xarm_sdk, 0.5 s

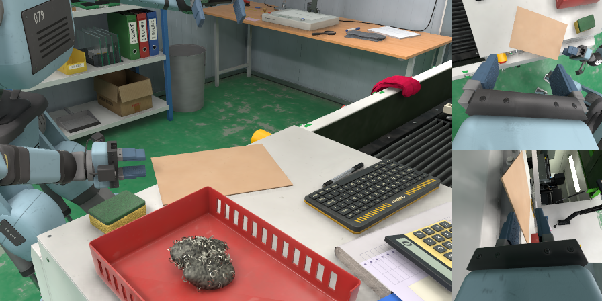R 406 -277 26, 96 28 -6, 6 2 100, 32. L 580 -58 312, 26 -59 -76, -91 -41 0, 94. Camera 644 -1145 527, -4 88 -47, 100 5 0
right.set_servo_cartesian([406.0, -277.4, 26.1, 93.6, -0.1, 106.0])
right.set_gripper_position(290)
left.set_servo_cartesian([580.3, -57.7, 312.1, -180.0, -40.1, -66.0])
left.set_gripper_position(850)

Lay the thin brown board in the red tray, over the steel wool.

right.set_servo_cartesian([441.3, -273.2, 3.0, 90.0, 0.3, 105.1])
left.set_servo_cartesian([580.2, -57.9, 312.1, -180.0, -40.1, -66.0])
